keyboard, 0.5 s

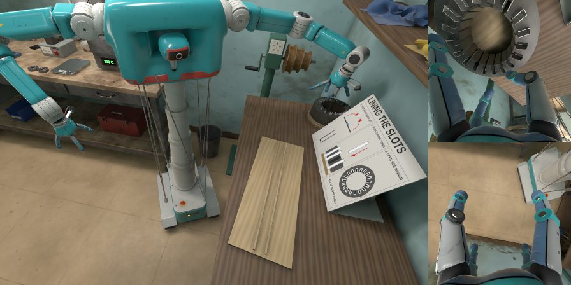R -619 688 692, -5 97 24, 66 21 -72, 126, tips 0 -73 123, 72 0 123, 0 72 123, -72 0 123. L 594 553 918, -10 97 21, -9 21 -97, 33, tips 0 23 123, 96 0 108, 0 -24 123, -96 0 108. Base. Camera 1605, 2 71 71, 100 -3 0

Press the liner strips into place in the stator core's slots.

L> d9 f5 w9 e15 l2 x1
